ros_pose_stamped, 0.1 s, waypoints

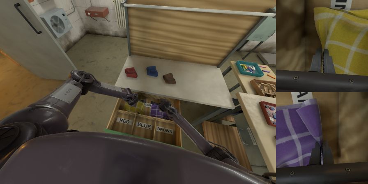R 537 -117 703, 50 -1 -87, 87 -1 50, 4. L 539 120 703, 49 0 -87, -87 1 -49, 4. Base. Head 12 56. Camera 126 14 1478, 54 11 -83, 20 -98 0
right_pose: {position: {x: 0.5365, y: -0.1170, z: 0.7032}, orientation: {x: 0.687, y: 0.680, z: 0.181, w: 0.183}}
right_gripper: {position: 0.0036}
left_pose: {position: {x: 0.5386, y: 0.1203, z: 0.7031}, orientation: {x: -0.680, y: 0.689, z: -0.179, w: 0.179}}
left_gripper: {position: 0.0037}
base: {forward: 0.0000, left: 0.0000, turn_left: 0.000}
head: {pan: 0.201, tilt: 0.978}

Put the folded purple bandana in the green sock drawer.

right_pose: {position: {x: 0.5394, y: -0.1175, z: 0.6990}, orientation: {x: 0.687, y: 0.680, z: 0.182, w: 0.184}}
right_gripper: {position: 0.0045}
left_pose: {position: {x: 0.5417, y: 0.1213, z: 0.6985}, orientation: {x: -0.679, y: 0.688, z: -0.181, w: 0.182}}
left_gripper: {position: 0.0041}
base: {forward: -0.0003, left: 0.0007, turn_left: 0.000}
head: {pan: 0.199, tilt: 0.969}
